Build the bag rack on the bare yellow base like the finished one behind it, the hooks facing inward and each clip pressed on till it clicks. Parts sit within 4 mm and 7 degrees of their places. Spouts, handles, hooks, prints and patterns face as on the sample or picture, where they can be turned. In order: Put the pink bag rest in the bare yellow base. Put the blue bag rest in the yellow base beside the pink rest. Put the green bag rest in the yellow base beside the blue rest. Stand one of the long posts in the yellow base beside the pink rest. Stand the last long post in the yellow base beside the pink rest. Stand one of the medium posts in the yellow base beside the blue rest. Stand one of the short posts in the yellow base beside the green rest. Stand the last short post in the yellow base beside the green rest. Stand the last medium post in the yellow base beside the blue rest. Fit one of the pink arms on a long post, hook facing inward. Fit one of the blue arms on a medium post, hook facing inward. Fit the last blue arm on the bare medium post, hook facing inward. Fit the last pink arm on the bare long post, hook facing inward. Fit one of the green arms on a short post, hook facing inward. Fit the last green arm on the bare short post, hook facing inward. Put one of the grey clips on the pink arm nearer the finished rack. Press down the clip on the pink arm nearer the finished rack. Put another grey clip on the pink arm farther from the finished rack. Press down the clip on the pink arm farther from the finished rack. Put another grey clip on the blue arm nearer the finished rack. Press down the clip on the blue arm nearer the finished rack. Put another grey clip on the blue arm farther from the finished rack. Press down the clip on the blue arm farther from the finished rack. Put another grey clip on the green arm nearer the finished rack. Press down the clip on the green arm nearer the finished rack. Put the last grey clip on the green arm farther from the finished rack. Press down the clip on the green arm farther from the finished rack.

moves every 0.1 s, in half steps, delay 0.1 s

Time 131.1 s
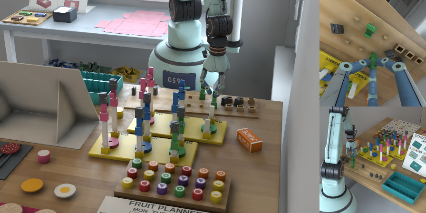C528 R552697658500600500599500489016t500484646i514508646m486508646e534567711

Rt500503501i498499501m503498501
Rt500504500i496498500m504497500
Ri498499499m503498498
Rt500505498i493496497m508496496
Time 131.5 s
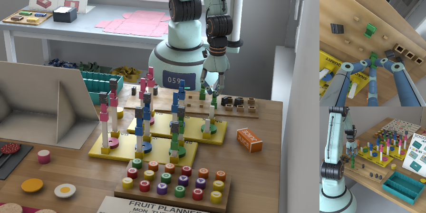C528 R552697658500600500599500489010t500487647i512507647m489506647e534567711

Rt500509495i488493493m512493492
Rt500510495i487492492m513493492
hold
Ri488494493
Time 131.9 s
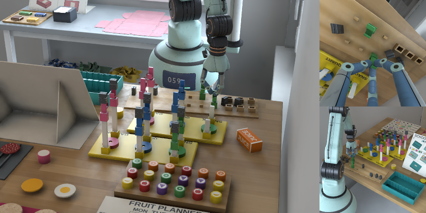C528 R552697658500600500599500489006t500489645i510505645m491505645e534567711

hold
hold
R500484500
R500466500
R499456498500504500500
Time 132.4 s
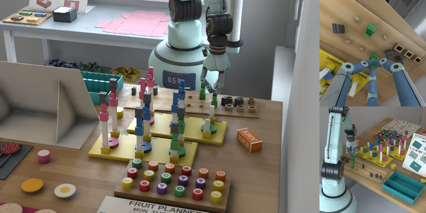C528 R552695658500600500599500489006t500489645i510505645m491505645e534566712

R498454494502512499500
R497458486502524499500
R497462478500536500500
R495468472500552500500
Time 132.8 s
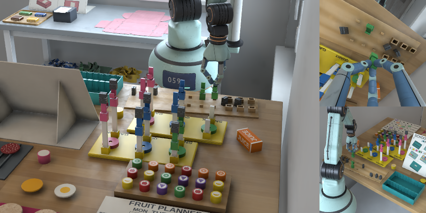C528 R551685656500600500597500476006t500489645i510505645m491505645e532563717

R495470466500568500500
R493476462500576500500
R493478460500580500500
R492482458500582500500
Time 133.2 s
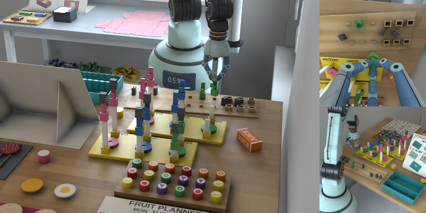C528 R550679649500600500572500431006t500489645i510505645m491505645e532564716

R494484458500584500500
R493486456500584500500
R491488456500582500500
R491490456499582498500
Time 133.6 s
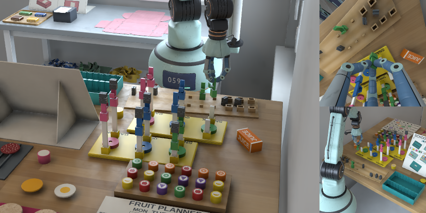C528 R548676639500600501517501402006t500489645i510505645m491505645e532566711

R494490458499582498500
R494490458500582500500
R491490456500584500500
R491490456500582500500
